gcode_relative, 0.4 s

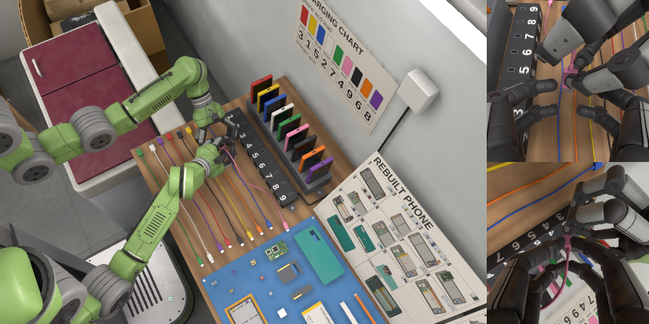R 565 57 130, 69 41 -60, 4 80 60, 2, tips 18 -9 146, 18 9 146, -18 5 145, -18 -4 145. L 560 85 90, 0 -64 -76, -100 0 0, 24, tips 18 20 131, 18 -20 131, -18 -20 131, -18 20 131. Base. Camera 366 -433 1172, 19 37 -91, 87 -49 -2

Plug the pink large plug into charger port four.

T1 G91 G1 X0.3 Y0.0 Z0.1 A0.0 B0.0 C0.0 S0.0
T2 G91 G1 X-2.6 Y14.3 Z9.0 A0.0 B0.0 C0.0 S23.9
